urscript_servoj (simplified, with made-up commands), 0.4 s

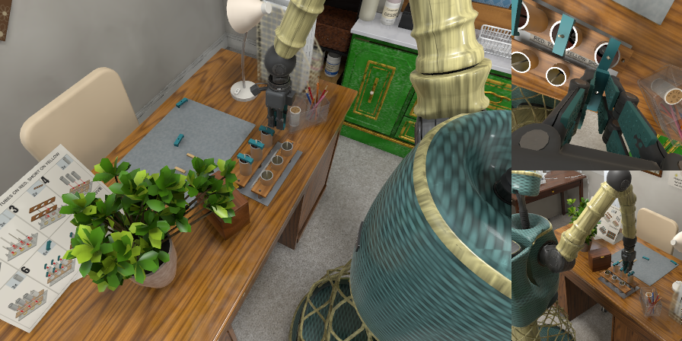R joints 156 21 -16 134 -38 -19 18, 491 -402 185, 1 -1 -100, -8 -100 1, 15. Torso joints 647. Base. Camera 296 335 942, 21 -56 -80, -95 -32 -3
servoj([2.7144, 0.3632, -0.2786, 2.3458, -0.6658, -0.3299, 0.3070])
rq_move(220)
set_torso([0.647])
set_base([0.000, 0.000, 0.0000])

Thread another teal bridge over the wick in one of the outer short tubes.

servoj([2.6162, 0.2878, -0.3316, 2.4321, -0.6288, -0.1359, 0.4001])
rq_move(255)
set_base([0.000, 0.000, 0.0002])
